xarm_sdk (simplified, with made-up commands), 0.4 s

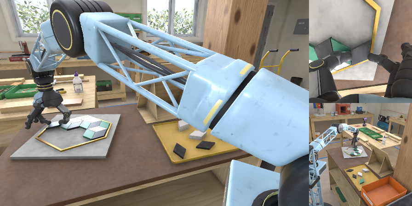R 954 -204 911, 0 0 -100, 88 47 0, 38, tips 0 -33 158, 30 110 168, 0 28 160, -30 110 168. Base. Camera 197 210 1329, 41 -82 -39, -89 -45 1
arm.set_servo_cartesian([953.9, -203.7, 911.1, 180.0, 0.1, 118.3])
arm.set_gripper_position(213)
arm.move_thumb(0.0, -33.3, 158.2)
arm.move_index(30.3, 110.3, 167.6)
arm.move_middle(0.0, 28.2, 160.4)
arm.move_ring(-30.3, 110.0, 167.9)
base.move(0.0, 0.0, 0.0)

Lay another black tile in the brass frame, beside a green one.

arm.set_servo_cartesian([952.3, -205.0, 908.9, 180.0, 0.1, 118.3])
arm.set_gripper_position(129)
arm.move_thumb(0.0, -30.9, 158.0)
arm.move_index(30.3, 110.4, 167.5)
arm.move_middle(0.0, 24.5, 158.8)
base.move(-0.1, 0.0, 0.0)
